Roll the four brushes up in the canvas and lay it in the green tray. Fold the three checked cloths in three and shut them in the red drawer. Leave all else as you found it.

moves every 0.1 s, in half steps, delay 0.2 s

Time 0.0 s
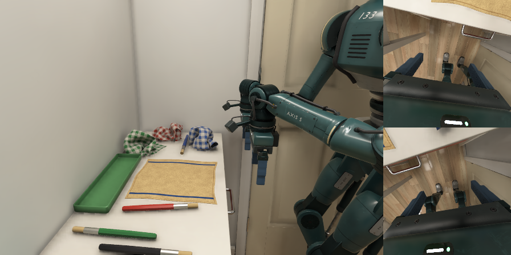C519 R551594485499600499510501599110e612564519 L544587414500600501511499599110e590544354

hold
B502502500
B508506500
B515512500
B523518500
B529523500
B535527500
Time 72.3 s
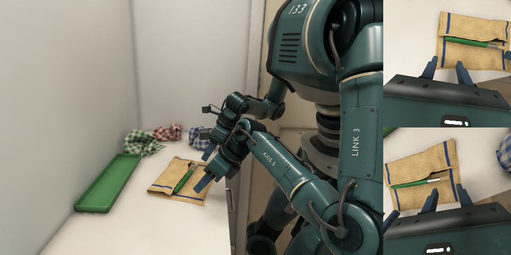C519 R511594453453588509528506596045e581564506 L503594408446581523539499592045e560563326

R516524498506500505500 L500522500500494500500
R508518499 L500516500500498500500
L500510500
R500504500
hold
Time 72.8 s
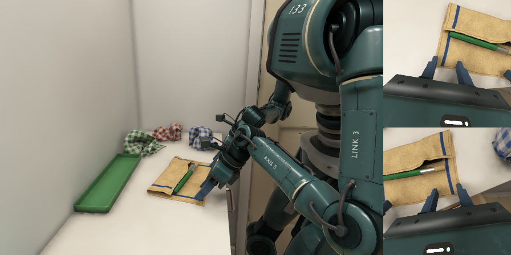C519 R517600452445582516528500596045e587564506 L504600408445582516528500596045e563565330

R500500500
R500502500 L500500500
R500508500 L500508500
R500514500 L500514500
R500512500 L500512500
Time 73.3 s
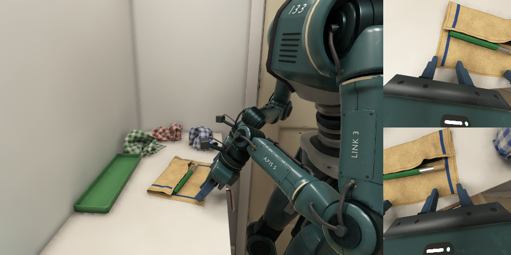C519 R517601452446582516528500596045e587564506 L503601408445582516528500596045e563565330

R500506500 L500506500
R500508500 L500508500
hold
R500506500
hold
L500506500
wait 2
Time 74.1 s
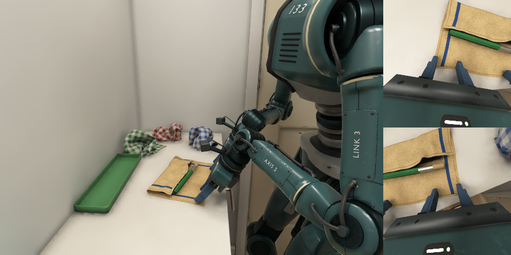C519 R517602452445582516528500596045e587564506 L503602408445582517528499596045e563565330

R500506500500500498492 L500506500500500498492
R498506496 L502506504
R499504494 L502506504498500500492
R499504494500500500492 L503506506
R497506494 L503506506498500498492
R499506494500500498492 L503506508
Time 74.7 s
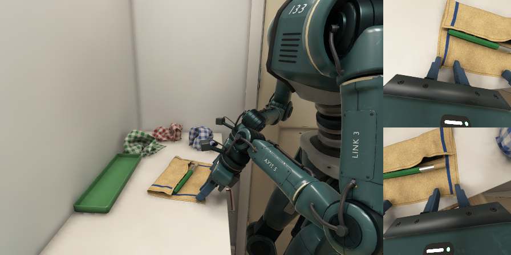C519 R517602451445582516528500596037e587564505 L504602409445582517529499596031e563566330

R499506492 L501506506498500500492
R499506492500500498492 L501506506
R499506494 L502506504500498498493
R500506498500500498494
L502508500498500498497
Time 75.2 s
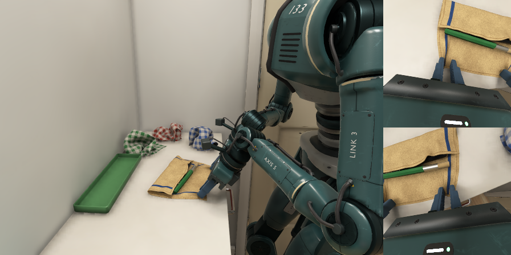C519 R516602449445582516529500596014e586565503 L504602411445582517529500596012e563566333

R500506500500500500497
L502506500500500498497
R502506502500500498497
hold
hold
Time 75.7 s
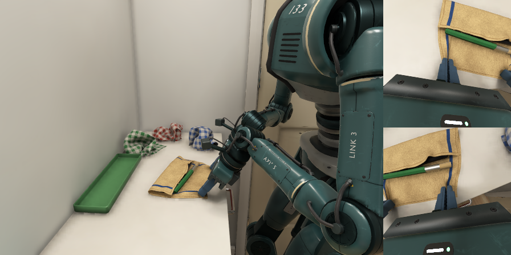C519 R516602449445582516529501596002e586565502 L504602411445582517528499596002e564567333

hold
R500500502500498496500 L500500500498500498500
R498492502501498492500 L498492502497500494500
R492484503499500490500 L492484503497500490500
R488478503497500488500 L488478503495500487500
R486478503495500485500 L485476505495500487500
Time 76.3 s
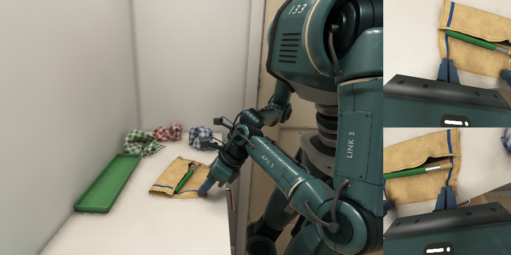C519 R515601449448584515528500596002e585566502 L504601412448584516528500596002e563567334

R484478504496500484500 L485478507493500485500
R482480504496500482500 L481480506494500483500
R484482504496500482500 L482484504494500481500
R484484504496500482500 L482486504494500481500
R482486504494500481500 L481486506494498481500
